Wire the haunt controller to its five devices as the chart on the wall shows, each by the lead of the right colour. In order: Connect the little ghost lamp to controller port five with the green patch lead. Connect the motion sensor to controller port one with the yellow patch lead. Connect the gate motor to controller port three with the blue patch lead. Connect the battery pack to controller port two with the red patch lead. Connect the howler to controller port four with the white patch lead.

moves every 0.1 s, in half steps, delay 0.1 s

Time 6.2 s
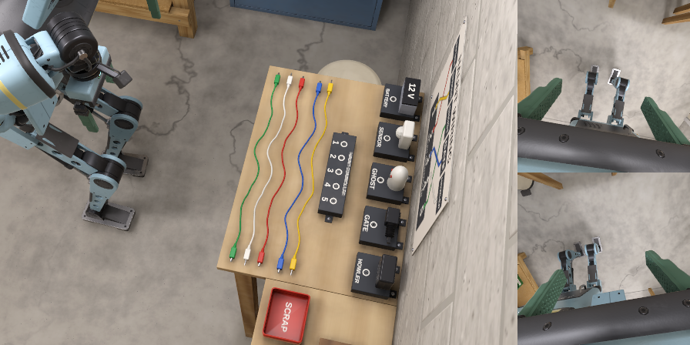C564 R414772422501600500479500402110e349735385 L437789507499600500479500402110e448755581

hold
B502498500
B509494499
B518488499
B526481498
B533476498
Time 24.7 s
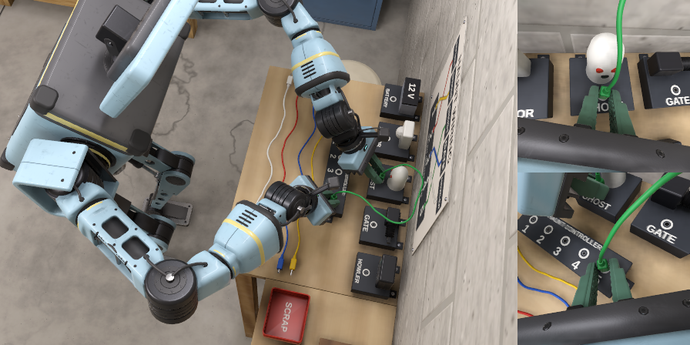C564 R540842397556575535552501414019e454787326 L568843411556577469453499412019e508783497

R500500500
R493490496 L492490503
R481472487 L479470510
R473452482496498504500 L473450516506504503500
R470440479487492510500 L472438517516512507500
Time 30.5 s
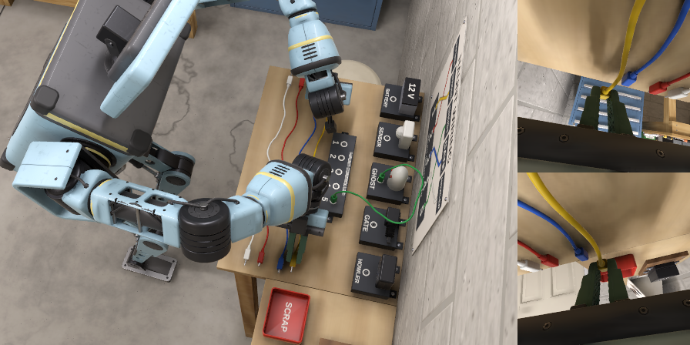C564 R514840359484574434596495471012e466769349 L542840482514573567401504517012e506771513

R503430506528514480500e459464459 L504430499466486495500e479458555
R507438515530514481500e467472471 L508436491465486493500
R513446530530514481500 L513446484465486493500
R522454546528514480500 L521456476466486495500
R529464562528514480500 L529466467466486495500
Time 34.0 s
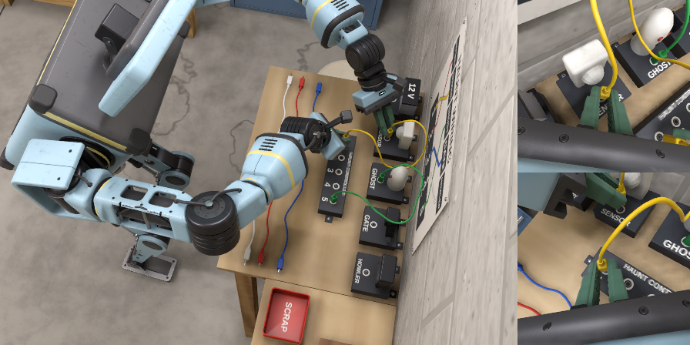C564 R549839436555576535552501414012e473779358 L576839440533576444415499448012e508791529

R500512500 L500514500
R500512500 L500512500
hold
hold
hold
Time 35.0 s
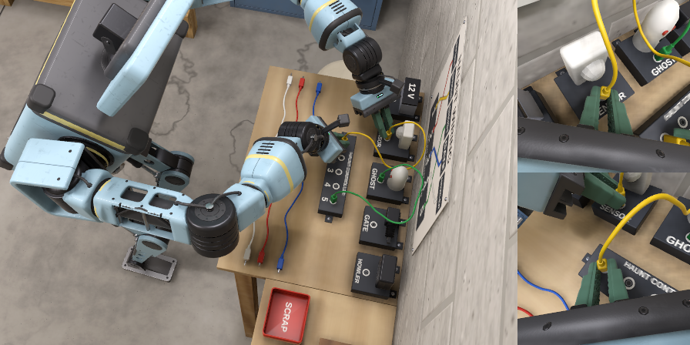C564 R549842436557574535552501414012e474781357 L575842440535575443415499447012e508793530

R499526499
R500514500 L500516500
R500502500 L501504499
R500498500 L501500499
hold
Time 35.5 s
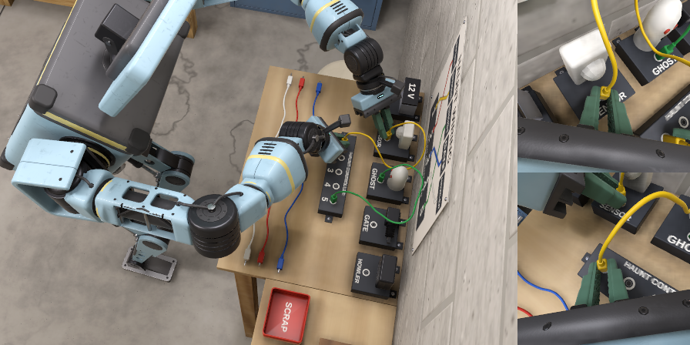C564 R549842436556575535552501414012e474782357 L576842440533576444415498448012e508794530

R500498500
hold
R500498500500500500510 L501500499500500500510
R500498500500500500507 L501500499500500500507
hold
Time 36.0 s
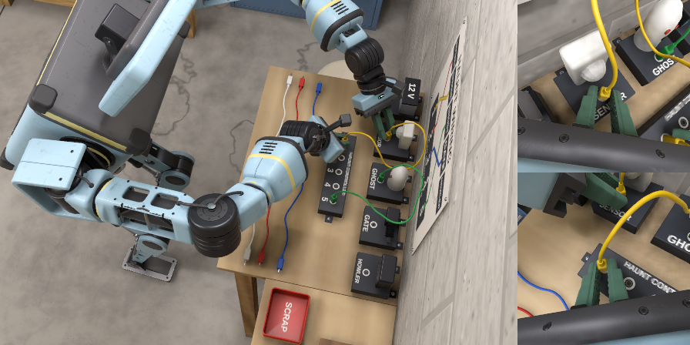C564 R549842436555576535552501414019e474782358 L576842439533576444415498448022e508793529

hold
R499498499 L497498503
R487482490 L492480514
R474460483499498501500e484466479 L486460526503500500500
R470442479490494507500 L480440531514506503500
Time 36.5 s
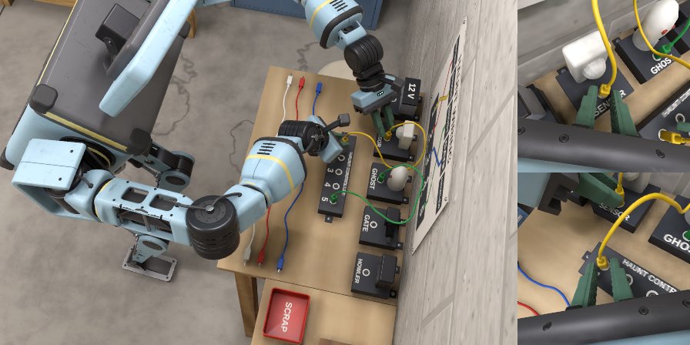C564 R546838434555576535552501415019e472778355 L574838442533577445415499448019e507791532

R471434475480488514500e491472494 L479434530526512505500e494446497
R476446471473486519500e489460506 L482444524530514507500
R480462463472484520500e492458514 L480460520533516507500
R476470456472482520500e493472507 L473472521535516507500
R470476445472484520500e490476499 L468474524534516505500
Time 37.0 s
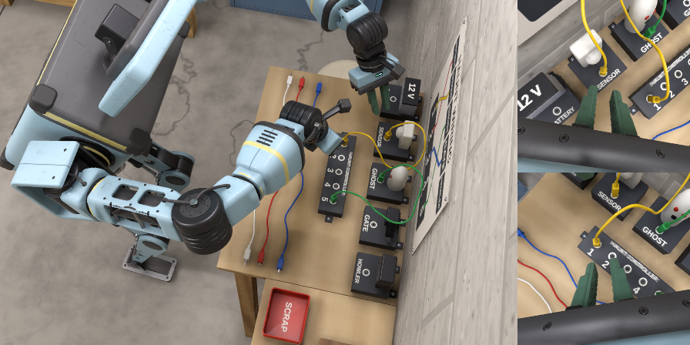C564 R539825427540589524563493422019e469769355 L569825449524589462409507459019e506781530

R465484430470484521500 L459482530534516505500
R461488420472484520500 L454486536533516507500
R457492413470484519500 L449492537534516508500
R455496408470484519500e477482472 L447496537535516507500e490470499
R452498406472484520500e474482472 L445500539535516507500e490468499
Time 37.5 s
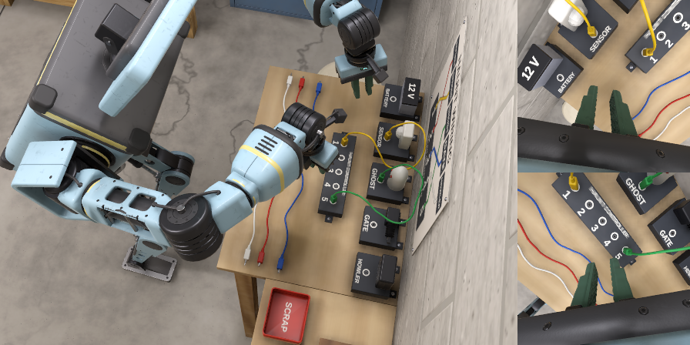C564 R528821406520598503576486437019e465764350 L556821458515598489403512477019e505772527

R452500406472484520500e474484472 L447500540533514507500
R452504406469484520500 L447504540533516507500
R455506408469484520500 L448506539534516505500
R457514416472484520500 L451514536535516507500
R463522424472484520500 L455520532534516508500
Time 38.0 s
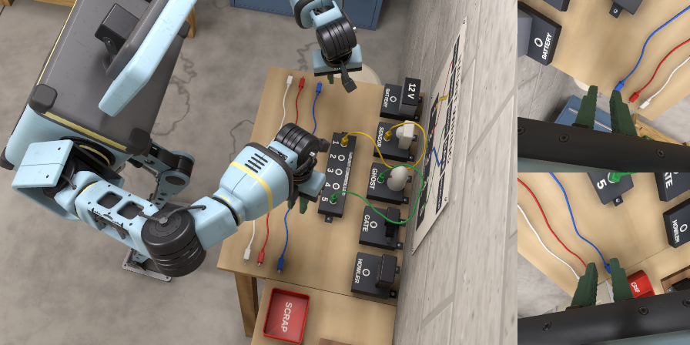C564 R515822381503598478588487454019e458761342 L542822469511597519401512496019e502766528

R470530437470484519500e499500499 L463530526533516507500
R476538451470484519500 L470536521534516505500
R483542466470484519500 L478542514534516505500
R488546477472484520500 L486544509533516507500e512510450
R496542487476486516500 L494542503528512505500
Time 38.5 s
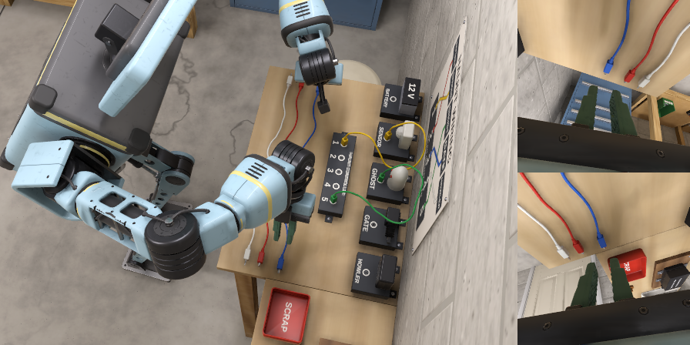C564 R508833367490586450596495473019e460764343 L533833476512585551401504517019e504767519

R499536496482488513500 L499536501521510504500
R499530499487492507500 L497530500514508503500
R499524501493496504500 L500526500507504501500
R500514500 L500514500
hold
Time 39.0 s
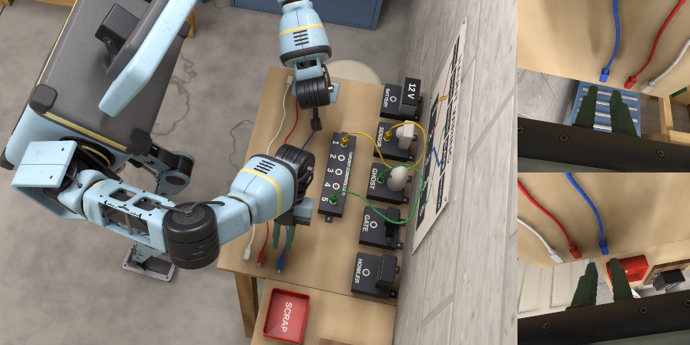C564 R507841366487580441598500479019e465767347 L533841476513579560402499522019e506771513

hold
hold
R498512487490502502500 L504512513511500497500
R497524475479506504500 L507524524521500496500
R498530473475506506500e523518531 L507532527527500496500
R498530479475506506500 L506530523525500494500
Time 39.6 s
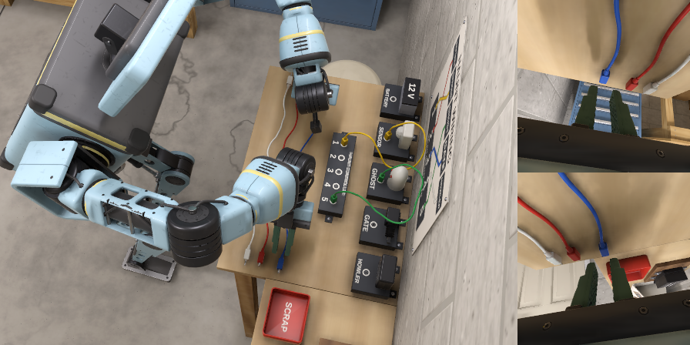C564 R507844362484573434597500476019e468770351 L534844479514572568402499522019e507774509

R498528487483504503500 L503528514516502496500
R497524494 L501524507
R499518499 L500518503
R500514500 L500512500e500500492
L500506500e500498489
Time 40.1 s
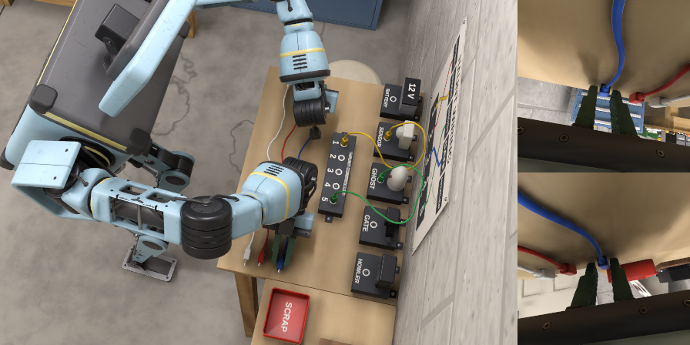C564 R507851360481566427597499474019e471775354 L534850482517565574403499522019e508778506

Le501504499
L500502500501500501500
R500504500500500500481 L500504500501500501481
hold
hold
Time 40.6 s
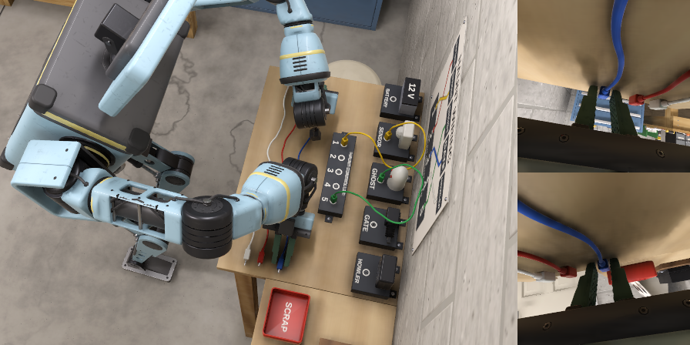C564 R507851360481565427597499474012e471775354 L535851482517564575403500522013e508778505

hold
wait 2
R501480499506502497500 L497480500494496500500
R501456499510504493500 L499456501489492497500
R499436499517510486500 L500434500480486492500
R497430500522514483500e459450459 L500430500474482486500e482450547
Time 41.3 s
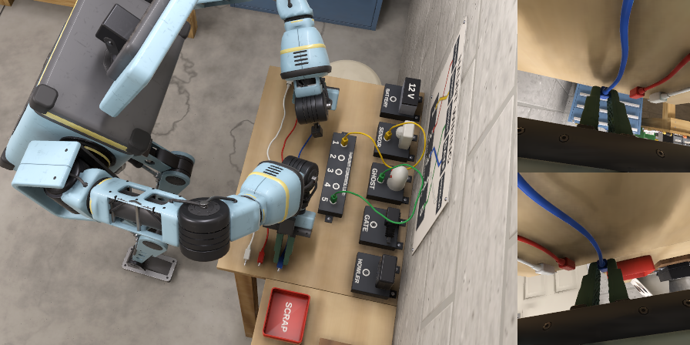C564 R507845360482570431596497472012e467769349 L535845482515568571402502518012e507772511

R500430500524514481500 L500430500472480486500e479450550
R501434501525514480500 L499434499470480488500
R509440503525514480500 L503442491470480488500
R516446504524514481500 L505448483472478486500
R526456508524514481500 L505454472472478486500
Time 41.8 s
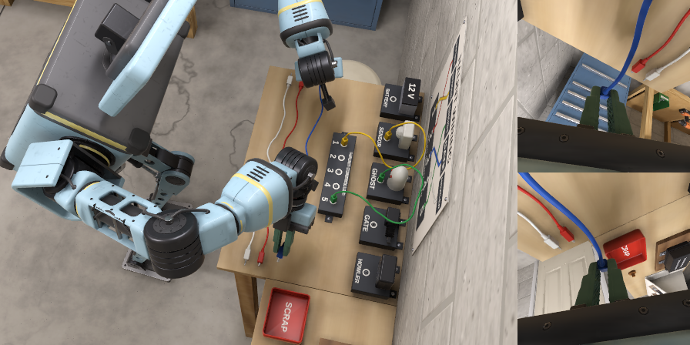C564 R507828360488585449590488459012e457761341 L534828481513583554401516499012e503764522

R535464512524514479500 L505462460470480485500
R545472517524514479500 L507472448469480486500e493486499
R554480522525514480500e503500503 L511480438470480488500
R562490525525514480500e511506508 L512488425472482486500
R571496528524514479500e517514511 L512496419470482485500
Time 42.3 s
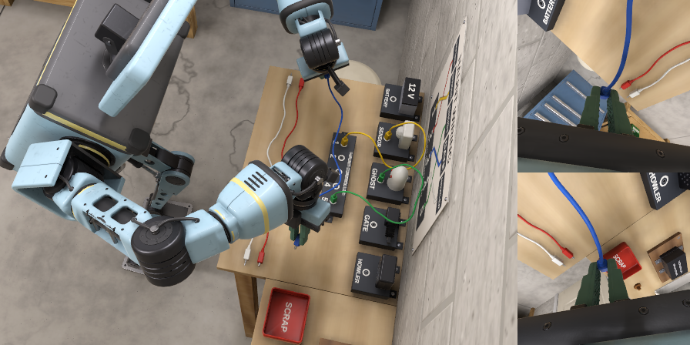C564 R520818365502596473579483442012e455760339 L536818467516594530408525471012e501760521

R572500529524512479500e521518513 L512502416469480486500
R572500529524512479500e521520513 L513500415469480486500
R572502529524514479500e521524513 L512502414470480485500
R574506528524514479500e523526514 L512504414470480485500
R574510528525514477500e523524514 L513508415469482486500
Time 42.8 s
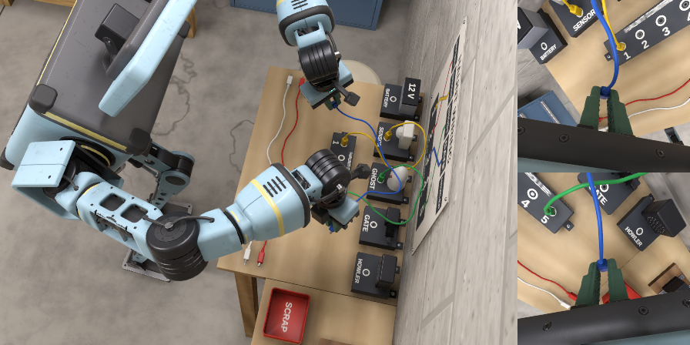C564 R538818372517598492568483429012e460765342 L539818445525597509418526449012e502761514

R571516528525514477500e520526511 L512514419469482486500
R564520526524512479500 L511520426470480485500
R555524524524512479500 L509526433470480485500
R545530519525514480500 L505530446469482486500
R535534515527514479500 L505536458469482486500
